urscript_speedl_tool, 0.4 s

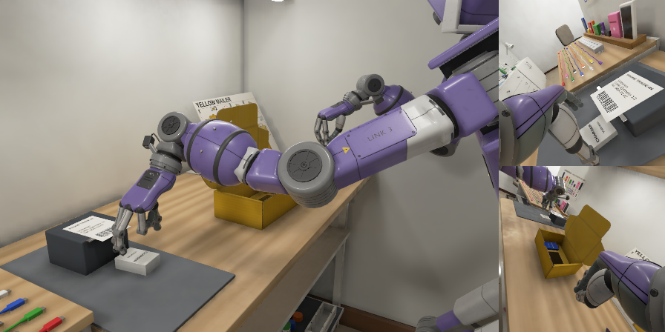R 241 272 1186, -17 98 -3, -97 -17 -16, 0, tips 13 40 123, 22 48 125, 4 50 125, -12 51 122. L -218 354 707, -7 100 6, 47 -2 88, 90, tips 15 5 124, 24 -99 125, 7 -100 125, -10 -40 66. Base. Camera 1214, 0 28 96, 100 0 0

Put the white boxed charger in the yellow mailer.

speedl(in_tool([0.000, 0.000, 0.000, 0.00, 0.00, 0.00]), a=5) # right
rq_move(255) # right
set_thumb([0.000, 0.000, 0.000]) # right
set_index([0.000, 0.000, 0.000]) # right
set_middle([0.000, 0.000, 0.000]) # right
set_ring([0.000, 0.000, 0.000]) # right
speedl(in_tool([0.007, -0.004, 0.015, 0.00, 0.00, 0.00]), a=5) # left
rq_move(16) # left
set_thumb([0.000, 0.000, 0.000]) # left
set_index([0.000, 0.000, 0.000]) # left
set_middle([0.000, 0.000, 0.000]) # left
set_ring([0.000, 0.000, 0.000]) # left
set_base([0.000, 0.000, 0.000])
